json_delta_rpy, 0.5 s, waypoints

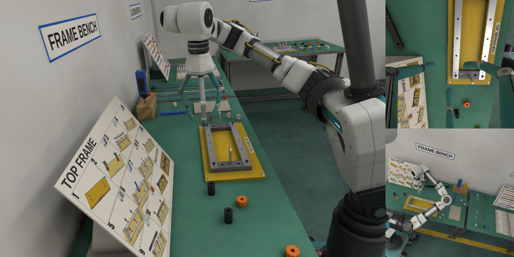R 502 -95 159, 0 0 -100, -93 38 0, 66, tips 0 -39 200, 34 19 200, -34 19 200. Base. Camera 444 651 510, 11 -88 -46, -99 -9 -7

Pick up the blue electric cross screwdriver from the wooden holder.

{"arm": {"position": {"x": 31.4, "y": -81.0, "z": 51.2}, "rotation": {"roll": 0.1, "pitch": -0.3, "yaw": -35.0}, "thumb": {"thumb_x": 0.0, "thumb_y": -0.3, "thumb_z": 0.0}, "index": {"index_x": 0.1, "index_y": 0.0, "index_z": 0.0}, "middle": {"middle_x": -0.4, "middle_y": 0.1, "middle_z": 0.0}}, "base": {"forward": 0.0, "left": -0.1, "turn_left": 0.0}}
